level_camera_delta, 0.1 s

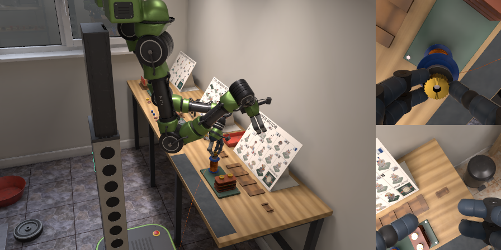R 329 621 1166, 50 87 2, -8 7 -99, 38, tips 0 -28 129, 12 27 131, -12 27 131. L 173 929 1448, 1 100 0, -67 1 -75, 20, tips 0 19 144, 12 -18 146, -12 -17 146. Base. Camera 1074, 1 47 88, 100 -3 0

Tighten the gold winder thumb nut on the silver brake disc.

R500500500500500500501t500500500i500500500m500500500 L500500499500460501502t500501500i500500500m500499500 B500500500
